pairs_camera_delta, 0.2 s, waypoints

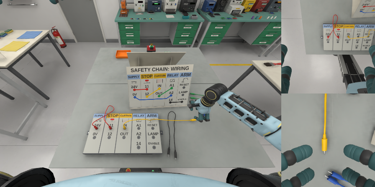R 339 128 646, 0 61 79, -13 -79 60, 36, tips 19 -26 110, 19 26 111, -19 27 111, -19 -27 111. L -271 -238 251, 0 61 80, 100 0 0, 112, tips 19 66 131, 19 -66 131, -19 -66 131, -19 66 131. Base. Head 0 53. Camera 1524, 0 -60 -80

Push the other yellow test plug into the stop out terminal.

R: position x=+1 y=+4 z=+5 rotation rx=+0.4 ry=+1.8 rz=+2.4 grip=-1 thumb thumb_x=+0 thumb_y=-1 thumb_z=+0 index index_x=+0 index_y=+1 index_z=+0 middle middle_x=+0 middle_y=+0 middle_z=+0 ring ring_x=+0 ring_y=-1 ring_z=+0 | L: position x=+0 y=+0 z=+0 | base forward=+0 left=+0 turn_left=+0.0
